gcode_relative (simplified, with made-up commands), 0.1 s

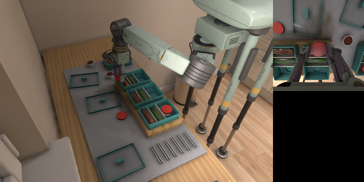R 642 -101 109, 8 -2 -100, 1 -100 2, 46. Base. Camera 897 640 715, -31 -67 -67, -90 43 0

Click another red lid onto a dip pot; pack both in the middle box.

G91 G1 X-5.3 Y-21.8 Z0.8 A-0.5 B-0.2 C0.3 S36.1
